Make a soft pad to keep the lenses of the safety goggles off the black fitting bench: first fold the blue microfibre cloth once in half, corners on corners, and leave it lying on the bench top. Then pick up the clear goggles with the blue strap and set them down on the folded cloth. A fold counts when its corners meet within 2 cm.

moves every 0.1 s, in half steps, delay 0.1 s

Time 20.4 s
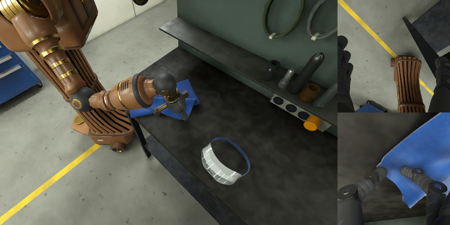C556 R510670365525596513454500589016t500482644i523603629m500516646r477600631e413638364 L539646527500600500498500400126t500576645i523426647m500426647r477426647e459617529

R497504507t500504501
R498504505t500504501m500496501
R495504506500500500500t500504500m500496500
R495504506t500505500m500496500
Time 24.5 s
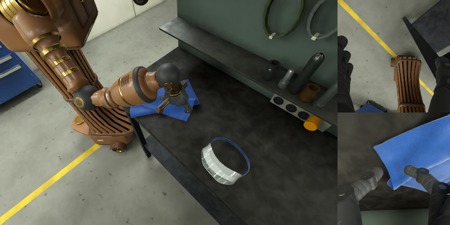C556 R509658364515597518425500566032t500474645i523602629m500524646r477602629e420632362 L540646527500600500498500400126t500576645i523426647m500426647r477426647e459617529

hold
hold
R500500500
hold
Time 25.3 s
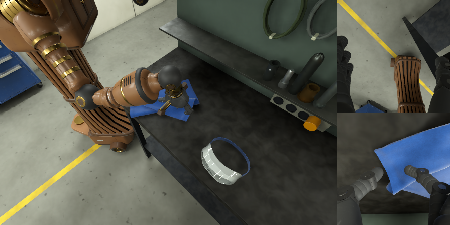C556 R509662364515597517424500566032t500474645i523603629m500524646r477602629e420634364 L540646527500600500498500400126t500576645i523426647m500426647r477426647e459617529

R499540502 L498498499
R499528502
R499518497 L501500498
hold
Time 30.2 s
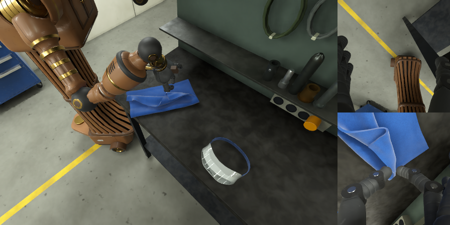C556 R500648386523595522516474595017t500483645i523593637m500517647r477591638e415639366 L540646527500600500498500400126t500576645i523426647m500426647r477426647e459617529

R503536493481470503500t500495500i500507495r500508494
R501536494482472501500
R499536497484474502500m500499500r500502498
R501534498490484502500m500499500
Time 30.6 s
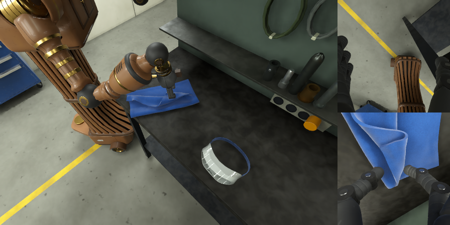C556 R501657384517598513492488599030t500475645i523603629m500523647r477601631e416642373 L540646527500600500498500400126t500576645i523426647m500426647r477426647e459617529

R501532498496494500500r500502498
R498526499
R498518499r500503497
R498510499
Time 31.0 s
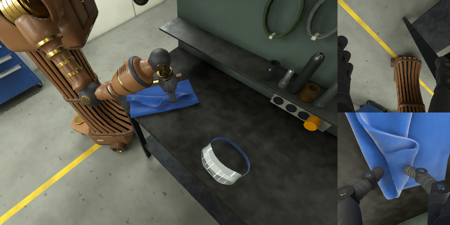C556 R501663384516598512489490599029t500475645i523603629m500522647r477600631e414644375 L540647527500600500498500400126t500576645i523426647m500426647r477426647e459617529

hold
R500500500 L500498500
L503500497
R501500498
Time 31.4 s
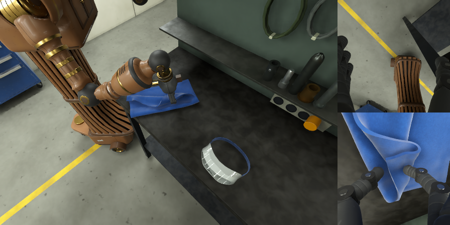C556 R501664384516598511490490599029t500475645i523603629m500522647r477600631e414644375 L539646527500600500498500400126t500576645i523426647m500426647r477426647e459617529

hold
hold
hold
R498496504
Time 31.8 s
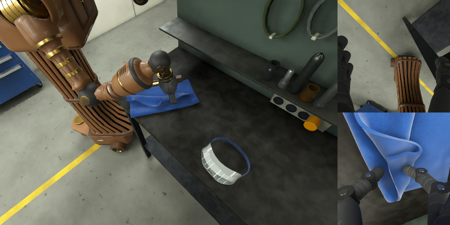C556 R501664384516598511490490599029t500475645i523603629m500522647r477600631e414644375 L540646527500600500497500400126t500576645i523426647m500426647r477426647e459617529

hold
hold
hold
R498500504t500505500m500494500r500502498
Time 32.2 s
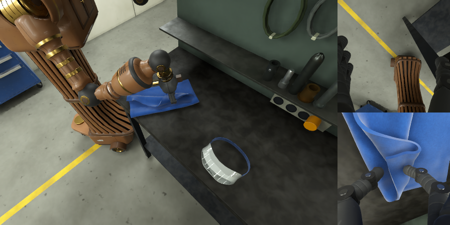C556 R501664384516598511490490599029t500475645i523603629m500522647r477600631e414644375 L540646527500600500498500400126t500576645i523426647m500426647r477426647e459617529

R498500505
R498500505t500505500m500494500
R499500506t500505500m500494500
R499500506t500505500m500494500
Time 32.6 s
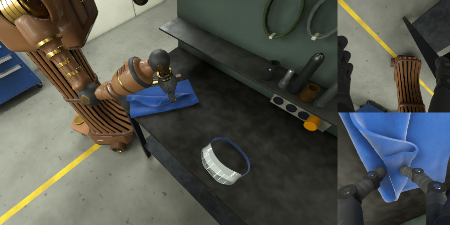C556 R500664386516598511490490599017t500481645i523603629m500516647r477599632e414645376 L539646527500600500498500400126t500576645i523426647m500426647r477426647e459617529

R499498506t500505500m500494500
R498496505t500505500m500494500
R498496505t500505500m500494500
R499498506t500505500m500494500
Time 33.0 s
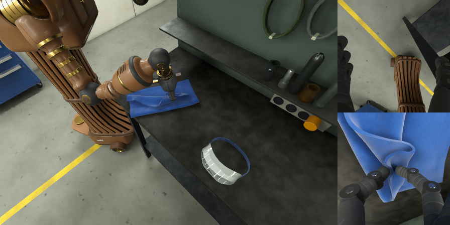C556 R500663387516598511490490599005t500486645i523603629m500509647r477599632e414645377 L540647527500600500498500400126t500576645i523426647m500426647r477426647e459617529

R498498505t500505500m500494500
Rt500505500m500493499
Rt500507500
Rt500504499m500495498
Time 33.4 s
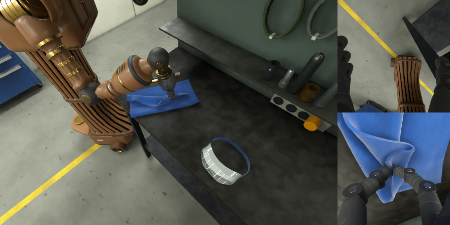C556 R500663387516598511490490599001t500488647i523603629m500507649r477599632e414645378 L539646527500600500498500400126t500576645i523426647m500426647r477426647e459617529

Rt500508496i500498502m500487494r500502498
R501498503t500513494i500494505m500480491r500499501
Rt500515493m500478489r500495504
Ri500494505r500494505
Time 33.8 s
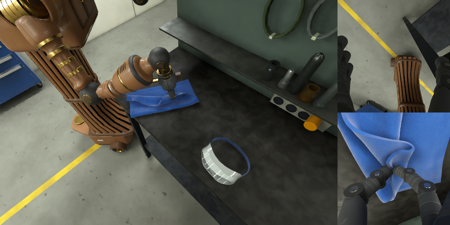C556 R500663388516598511490490599000t500488646i523598633m500506648r477597634e415645379 L539646527500600500498500400126t500576645i523426647m500426647r477426647e459617529

R498500499i500494505r500494505
Ri500494505r500495504
Ri500493505r500496503
Ri500496503
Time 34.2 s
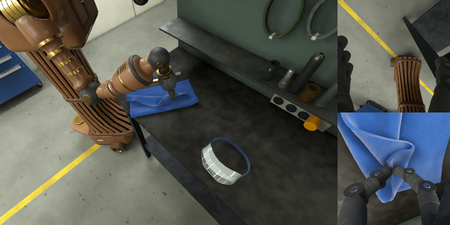C556 R500663388516598512490490599000t500488646i523591638m500506648r477591639e414645378 L539646527500600500498500400126t500576645i523426647m500426647r477426647e459617529

R498490499505504498500r500498501
R501478498512512492500i500499501
R503466497517518492500
R507456499520522494500r500497502
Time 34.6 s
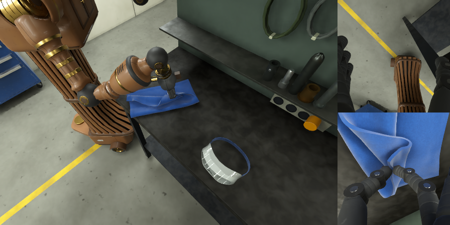C556 R501659388521596517497483598000t500488646i523589640m500506648r477588640e413643373 L539646527500600500498500400126t500576645i523426647m500426647r477426647e459617529

R513450501521526496500r500496502
R515450505522526499500
R519454511522524499500
R520458518523524497500r500497501 L500498500
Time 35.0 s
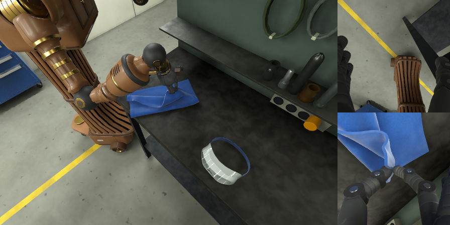C556 R505648389527592529516467593000t500488646i523589640m500506648r477584642e415639367 L539647527500600500498500400126t500576645i523426647m500426647r477426647e459617529

R519468526525524498500r500496502
R520482538527524499500r500496502 L498498499
R518500539527524499500r500496502 L500500500
R514516537527522499500
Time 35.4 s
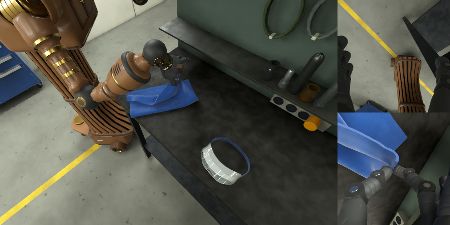C556 R509644397534585540532449580000t500488646i523589640m500506648r477580644e416639368 L539646527500600500498500400126t500576645i523426647m500426647r477426647e459617529

R511522534527518499500
R507524529526514501500 L498498499
R504516520518510499500r500499500
R502506510 L497500501
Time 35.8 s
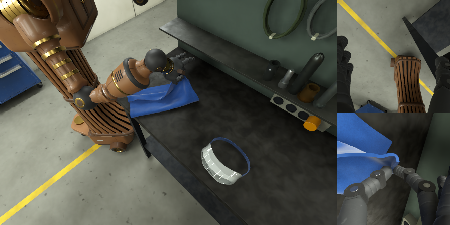C556 R511649403540577550541436566000t500489646i523589640m500506648r477578645e411642369 L540646527500600500498500400126t500576645i523426647m500426647r477426647e459617529

hold
R500500500500500500500
L500498500
hold
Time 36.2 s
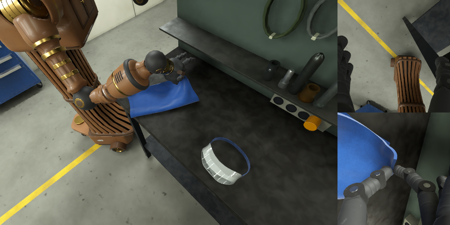C556 R511649403540576551541436565000t500489646i523589640m500506648r477577645e411642370 L539646527500600500498500400126t500576645i523426647m500426647r477426647e459617529

hold
hold
hold
R503514512488506512500
R509528524478510521500
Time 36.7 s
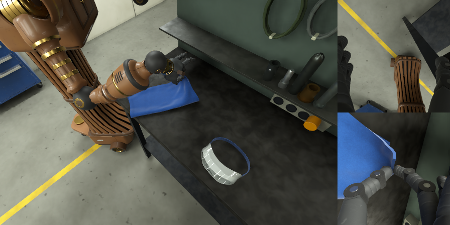C556 R511650404538580547544440567000t500489646i523589640m500506648r477577645e413643373 L539646527500600500498500400126t500576645i523426647m500426647r477426647e459617529

R514536533486512518500
R517542532497514512500
R514548524503514508500
R512546516504514506500
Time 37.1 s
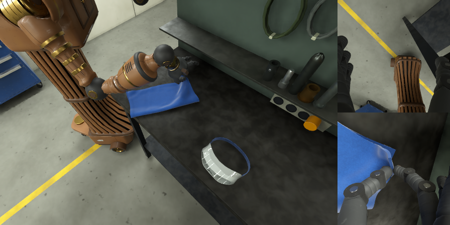C556 R515660410533586540556448564000t500489646i523589640m500506648r477578645e418647387 L540647527500600500498500400126t500576645i523426647m500426647r477426647e459617529

R510538513505512504500
R507528510504508502500
R504514506502504501500
hold
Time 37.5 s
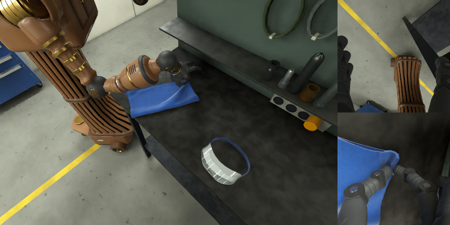C556 R517667412534585540562448559000t500489646i523589640m500506648r477578645e417649391 L540646527500600500498500400126t500576645i523426647m500426647r477426647e459617529

hold
hold
hold
hold
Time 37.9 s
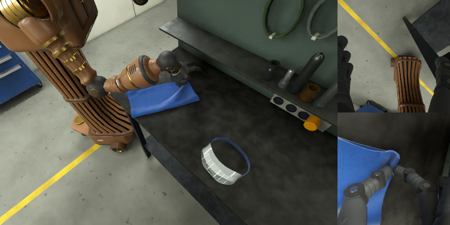C556 R517666412534585540562448559000t500489646i523589640m500506648r477578645e417649391 L539646527500600500498500400126t500576645i523426647m500426647r477426647e459617529

R501500498
hold
hold
hold
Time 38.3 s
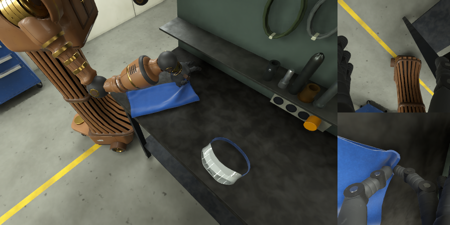C556 R517667412534585540562448559000t500489646i523589640m500506648r477578645e417648390 L540646527500600500498500400126t500576645i523426647m500426647r477426647e459617529

R500496500t500512495i500501499m500482491r500503499
R501492503t500502497i500506496m500495495r500511494
R501490503t500491499i500510492m500511498r500518490 L497498501
R503488503t500487499i500511491m500516498r500514492
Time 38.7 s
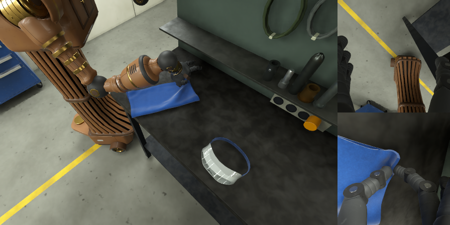C556 R517665412534585540562448559003t500488645i523593637m500508647r477588640e418648391 L539646527500600500497500400126t500576645i523426647m500426647r477426647e459617529

R506484507t500485500m500518500r500513491
R508482510t500492500i500506495m500510500r500508493
R508470510r500507494
R507460508496500498500
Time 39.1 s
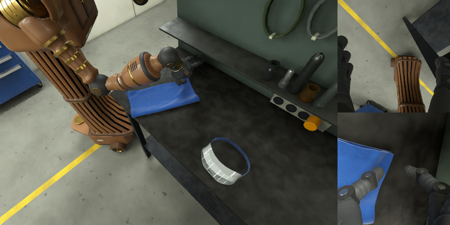C556 R519661414534585540562448559030t500475645i523602629m500523646r477599632e421647392 L540646527500600500498500400126t500576645i523426647m500426647r477426647e459617529

R498458499486492487500
R488460488474482480500
R477458472462470487500
R471456461455462497500
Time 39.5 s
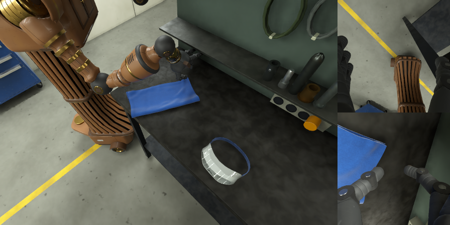C556 R517652411538588528547455576030t500475645i523603629m500523646r477602630e422647394 L539646527500600500498500400126t500576645i523426647m500426647r477426647e459617529

R469462451467458490500
R467470446486454478500
R463476442489452484500
R462478439485452493500
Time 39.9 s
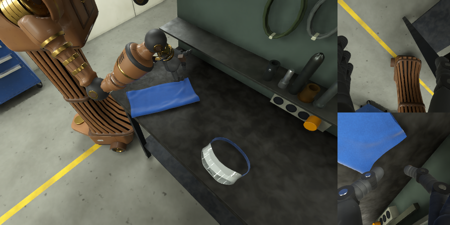C556 R509645399539589525513467594030t500475645i523603629m500523646r477602630e418644378 L540646527500600500498500400126t500576645i523426647m500426647r477426647e459617529

R467480441482452496500
R468482444481452498500
R466486443483452499500
R465488441484452497500
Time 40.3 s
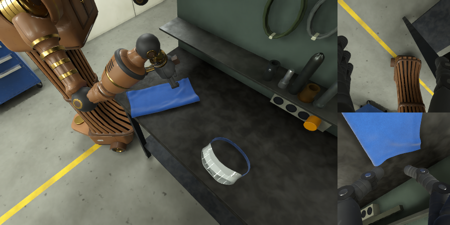C556 R502641386531591526476481595030t500475645i523603629m500523646r477602630e413635360 L540646527500600500498500400126t500576645i523426647m500426647r477426647e459617529

R464490438486452496500
R466490439486452496500
R468490440487452499500
R467492441489450500500
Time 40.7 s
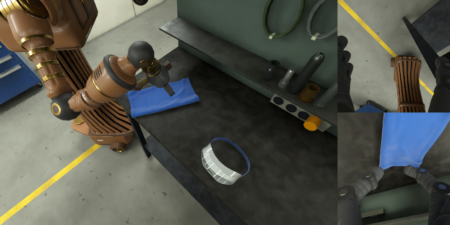C556 R494639373524593527442491581030t500475645i523603629m500523646r477602630e405624345 L539646527500600500498500400126t500576645i523426647m500426647r477426647e459617529

R465494441490450498500
R466494439493450497500
R469496442496454498500
R472496450498458499500
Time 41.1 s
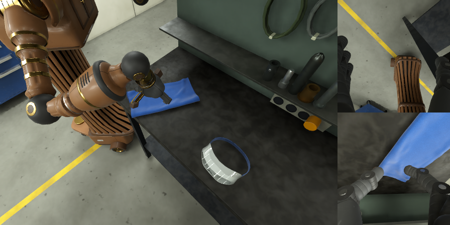C556 R487638359515594529416496554030t500475645i523603629m500523646r477602630e398611335 L539646527500600500498500400126t500576645i523426647m500426647r477426647e459617529

R476496461502466501500 L498498499
R483496470505474502500 L500500500
R491500481504484502500 L503500499
R497500492
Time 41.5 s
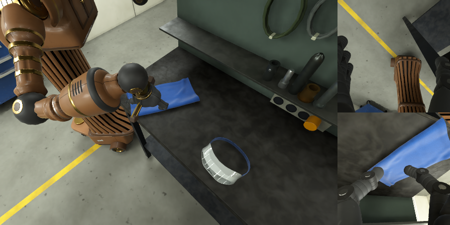C556 R483637353508594534407495536030t500475645i523603629m500523646r477602630e396607332 L539646527500600500498500400126t500576645i523426647m500426647r477426647e459617529

L501500498
hold
hold
hold
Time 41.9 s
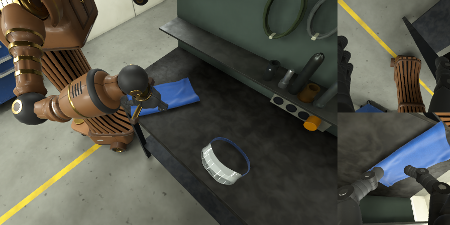C556 R483637352508594534407495536030t500475645i523603629m500523646r477602630e396607332 L540646527500600500497500400126t500576645i523426647m500426647r477426647e459617529

R501500503
hold
R501500503
hold
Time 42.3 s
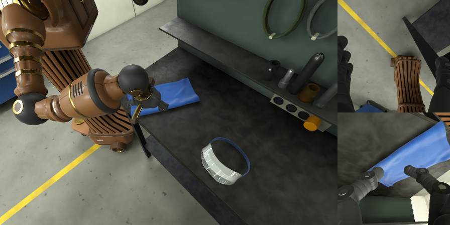C556 R483637353508594534407495535030t500475645i523603629m500523646r477602630e396607332 L540646527500600500498500400126t500576645i523426647m500426647r477426647e459617529

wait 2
Rt500498501i500498501m500502501r500499500
Rt500485504i500492506m500514504r500493506
Rt500470505i500482512m500530504r500487510
Rt500458501i500477515m500543500r500481512
